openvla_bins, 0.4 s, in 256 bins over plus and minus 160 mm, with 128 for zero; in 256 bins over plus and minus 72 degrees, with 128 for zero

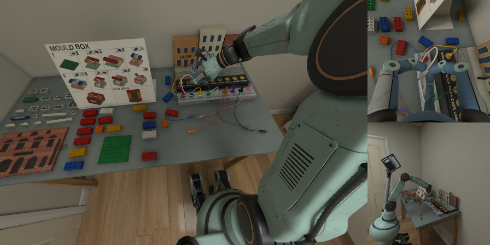R 41 -203 580, -68 23 70, 42 -67 62, 5, tips 0 -13 131, 5 6 130, -7 7 130. Base. Camera 552, 0 -50 -87

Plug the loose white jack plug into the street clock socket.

130 72 161 162 105 112 0 128 128 128 128 128 128 128 128 128 128 128 128
